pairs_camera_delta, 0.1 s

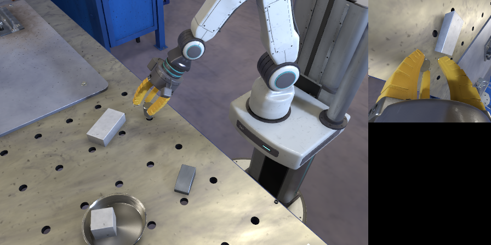R -121 -52 989, -58 64 51, -78 -25 -57, 36. Camera 747, 0 -69 -73

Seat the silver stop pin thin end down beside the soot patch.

position x=-1 y=-3 z=+1 rotation rx=-1.3 ry=+1.7 rz=+1.6 grip=-5
